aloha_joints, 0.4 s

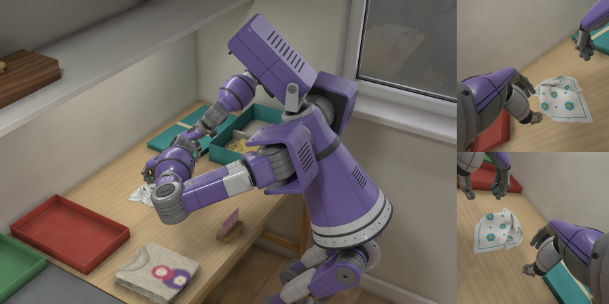R joints 123 38 -118 111 44 -47 75, 531 -64 108, 3 1 -100, 92 38 3, 48, tips 15 15 125, 21 78 125, 4 78 125, -12 79 122. L joints 94 47 -81 117 35 -75 71, 527 120 122, 5 -1 -100, -100 5 -5, 46, tips 15 -16 124, 21 -77 125, 4 -77 125, -13 -78 122. Torso joints 422. Base. Camera -427 1374 1281, 40 -73 -55, -88 -48 0
[1.639, 0.816, -1.405, 2.045, 0.619, -1.310, 1.238, 0.48, 0.015, -0.016, 0.124, 0.021, -0.077, 0.125, 0.004, -0.077, 0.125, -0.013, -0.078, 0.122, 2.144, 0.655, -2.055, 1.936, 0.769, -0.821, 1.308, 0.50, 0.015, 0.015, 0.125, 0.021, 0.078, 0.125, 0.004, 0.078, 0.125, -0.012, 0.079, 0.122, 0.422, 0.000, 0.000, 0.000]

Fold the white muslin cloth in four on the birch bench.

[1.578, 0.675, -1.417, 2.025, 0.498, -1.532, 1.484, 0.48, 0.015, -0.016, 0.124, 0.021, -0.077, 0.126, 0.004, -0.078, 0.125, -0.012, -0.078, 0.122, 2.144, 0.655, -2.055, 1.935, 0.769, -0.821, 1.308, 0.50, 0.015, 0.015, 0.125, 0.021, 0.078, 0.125, 0.004, 0.078, 0.125, -0.012, 0.079, 0.121, 0.422, 0.000, 0.000, 0.000]
